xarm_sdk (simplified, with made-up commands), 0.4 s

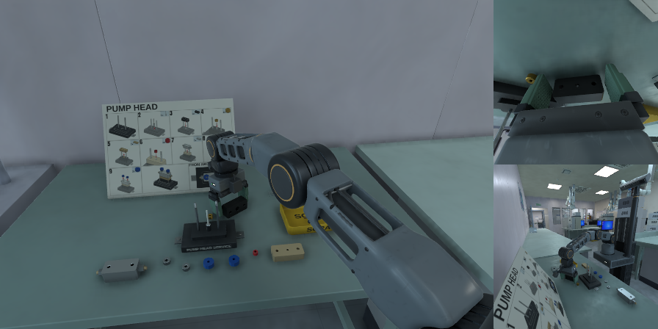R 605 280 20, -9 -7 -99, 64 -77 0, 90. Base. Camera -86 253 544, 87 -3 -49, -5 -100 -2
arm.set_servo_cartesian([605.3, 279.6, 20.1, -179.8, 6.7, 39.6])
arm.set_gripper_position(811)
base.move(0.0, 0.0, 0.0)

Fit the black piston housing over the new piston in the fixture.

arm.set_servo_cartesian([605.2, 279.2, 20.3, -179.8, 6.7, 39.3])
arm.set_gripper_position(449)
